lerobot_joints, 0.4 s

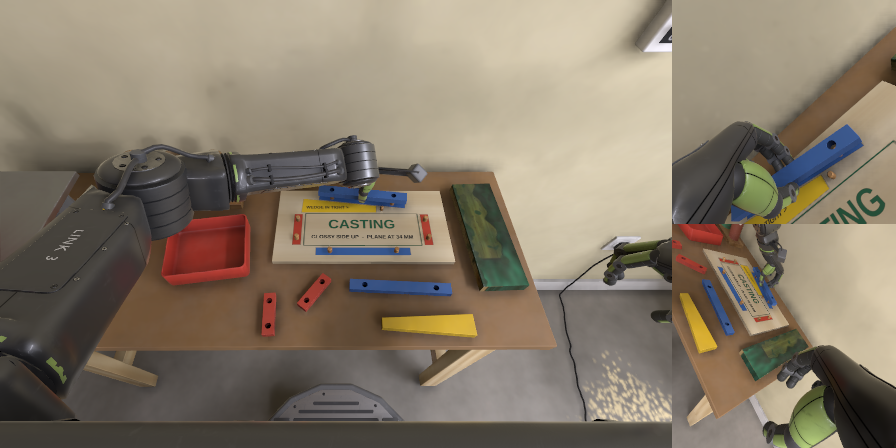R joints 86 122 -96 129 104 -48 -31, 265 -420 966, 1 -1 -100, 86 50 1, 50, tips 15 14 124, 24 79 125, 6 79 125, -10 40 66, -22 39 60. L joints 71 5 -96 70 38 -62 75, 564 -62 823, 0 0 -100, -99 13 0, 17, tips 15 -32 124, 24 -64 125, 6 -64 125, -10 -42 56, -22 -42 51. Torso joints 439. Base. Head 0 56. Camera 93 -3 1396, 56 0 -83, 0 -100 0
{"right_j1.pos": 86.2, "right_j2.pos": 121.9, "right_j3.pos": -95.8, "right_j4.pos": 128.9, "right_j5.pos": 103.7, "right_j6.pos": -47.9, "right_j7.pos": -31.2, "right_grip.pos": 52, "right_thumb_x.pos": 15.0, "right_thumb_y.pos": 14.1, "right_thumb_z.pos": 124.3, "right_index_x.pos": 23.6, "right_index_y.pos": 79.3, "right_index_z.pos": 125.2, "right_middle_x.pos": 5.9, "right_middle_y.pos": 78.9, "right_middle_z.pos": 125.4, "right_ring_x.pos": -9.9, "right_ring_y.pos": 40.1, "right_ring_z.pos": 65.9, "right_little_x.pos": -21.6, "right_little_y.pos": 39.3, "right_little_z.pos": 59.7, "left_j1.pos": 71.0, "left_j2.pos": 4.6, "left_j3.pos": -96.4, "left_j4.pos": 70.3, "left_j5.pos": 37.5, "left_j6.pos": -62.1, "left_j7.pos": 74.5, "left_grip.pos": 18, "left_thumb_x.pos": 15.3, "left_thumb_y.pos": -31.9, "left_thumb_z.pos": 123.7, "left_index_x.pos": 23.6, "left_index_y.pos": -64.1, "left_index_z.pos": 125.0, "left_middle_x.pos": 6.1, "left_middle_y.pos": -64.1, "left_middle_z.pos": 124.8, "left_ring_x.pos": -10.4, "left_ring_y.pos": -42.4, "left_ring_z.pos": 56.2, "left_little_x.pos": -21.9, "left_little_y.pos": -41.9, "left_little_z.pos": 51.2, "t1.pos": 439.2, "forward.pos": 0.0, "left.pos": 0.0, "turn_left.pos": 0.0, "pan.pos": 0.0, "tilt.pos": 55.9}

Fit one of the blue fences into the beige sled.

{"right_j1.pos": 86.2, "right_j2.pos": 121.9, "right_j3.pos": -95.8, "right_j4.pos": 128.9, "right_j5.pos": 103.7, "right_j6.pos": -47.9, "right_j7.pos": -31.2, "right_grip.pos": 52, "right_thumb_x.pos": 15.1, "right_thumb_y.pos": 14.4, "right_thumb_z.pos": 124.3, "right_index_x.pos": 23.7, "right_index_y.pos": 78.7, "right_index_z.pos": 125.3, "right_middle_x.pos": 6.0, "right_middle_y.pos": 79.0, "right_middle_z.pos": 125.4, "right_ring_x.pos": -9.7, "right_ring_y.pos": 40.2, "right_ring_z.pos": 66.3, "right_little_x.pos": -21.4, "right_little_y.pos": 39.3, "right_little_z.pos": 59.7, "left_j1.pos": 69.5, "left_j2.pos": 3.9, "left_j3.pos": -96.6, "left_j4.pos": 68.0, "left_j5.pos": 36.9, "left_j6.pos": -60.6, "left_j7.pos": 74.1, "left_grip.pos": 3, "left_thumb_x.pos": 16.3, "left_thumb_y.pos": -45.7, "left_thumb_z.pos": 119.3, "left_index_x.pos": 22.5, "left_index_y.pos": -56.6, "left_index_z.pos": 122.9, "left_middle_x.pos": 6.3, "left_middle_y.pos": -56.8, "left_middle_z.pos": 122.4, "left_ring_x.pos": -10.1, "left_ring_y.pos": -42.3, "left_ring_z.pos": 56.3, "left_little_x.pos": -21.4, "left_little_y.pos": -41.4, "left_little_z.pos": 51.5, "t1.pos": 439.2, "forward.pos": 0.1, "left.pos": 0.0, "turn_left.pos": 0.0, "pan.pos": 0.1, "tilt.pos": 55.9}
